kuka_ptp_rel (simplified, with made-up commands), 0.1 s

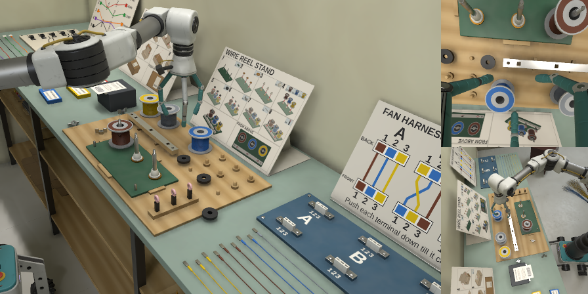R joints 108 25 -97 75 102 -90 -28, 716 -130 127, 0 2 -100, 22 97 2, 92, tips 0 -53 199, 45 26 199, -46 27 200. Torso joints 268. Base. Camera 295 -1312 747, 37 78 -50, 91 -40 5

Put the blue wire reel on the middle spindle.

PTP_REL {A1 -0.80, A2 -0.93, A3 0.13, A4 -2.56, A5 -0.51, A6 0.19, A7 -1.59}
GRIP(92.0)
